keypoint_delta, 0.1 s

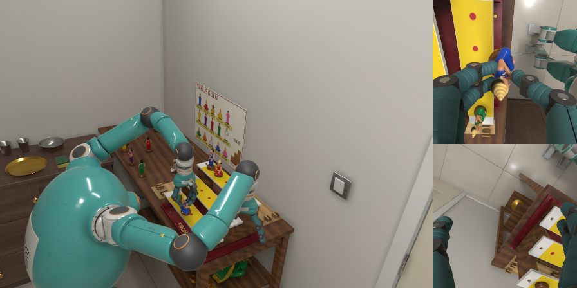R 125 768 878, 1 100 1, -90 1 45, 126, tips 0 -75 145, 12 75 146, -12 74 146. L -84 838 1114, 1 100 0, -85 1 -52, 15, tips 0 16 146, 12 -16 146, -12 -16 147. Base. Camera 1907, 2 45 89, 100 -5 0

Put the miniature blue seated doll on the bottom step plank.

R500500501t500499500i500500500m500500500 L504504503511500507487500492t500488496i500509497m500510497 B500500500
